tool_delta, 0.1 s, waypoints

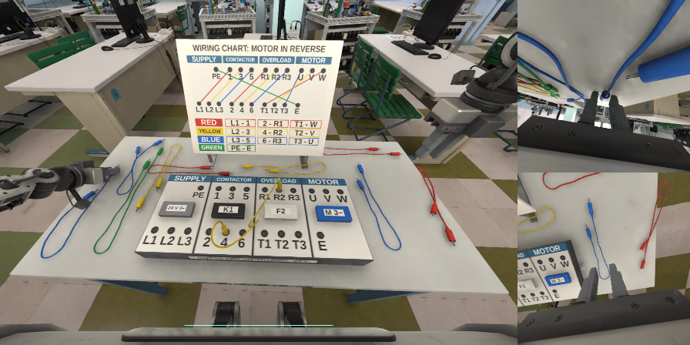R 399 278 294, 0 100 0, 100 0 1, 21. L -536 478 412, 4 65 76, -100 0 5, 21. Base. Head 0 50. Camera 494, 0 77 64, 100 0 0

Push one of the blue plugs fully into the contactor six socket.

R500500499501500501501 L501500502499500499500 B501500500 E499500
